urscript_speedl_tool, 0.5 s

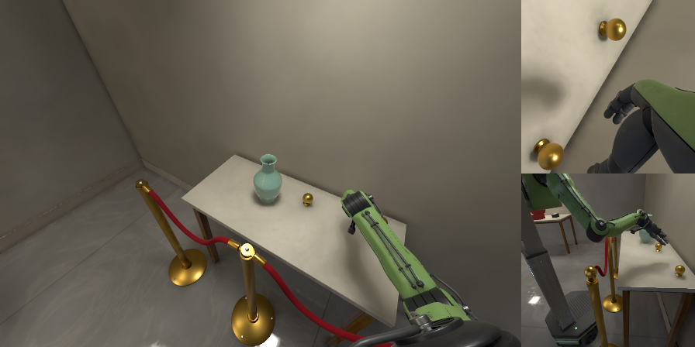R 399 622 494, 82 54 18, -41 35 84, 68, tips 15 5 124, 24 88 125, 6 88 125, -10 40 66. Base. Camera 1547, 0 67 74, 100 0 0

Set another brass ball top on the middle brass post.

speedl(in_tool([0.024, -0.013, 0.200, 0.04, 0.09, 0.19]), a=5)
rq_move(74)
set_thumb([0.000, 0.000, 0.000])
set_index([0.000, 0.000, 0.000])
set_middle([0.000, 0.000, 0.000])
set_ring([0.000, 0.000, 0.000])
set_base([0.000, 0.000, 0.000])
